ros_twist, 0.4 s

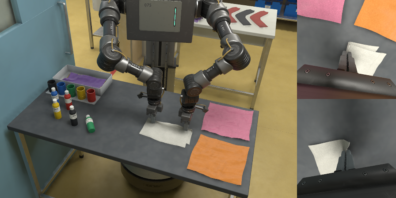R 405 -2 24, 1 0 -100, -97 23 -1, 2. L 448 172 24, 0 0 -100, 97 -24 0, 2. Base. Camera 1684 65 1142, -79 -6 -61, -9 100 1

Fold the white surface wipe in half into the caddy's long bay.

right_twist: {linear: {x: 0.024, y: -0.025, z: 0.096}, angular: {x: 0.00, y: 0.01, z: 0.13}}
right_gripper: {position: 0.000}
left_twist: {linear: {x: 0.000, y: -0.018, z: 0.095}, angular: {x: -0.01, y: 0.00, z: 0.14}}
left_gripper: {position: 0.005}
cmd_vel: {linear: {x: 0.000, y: 0.000}, angular: {z: 0.000}}
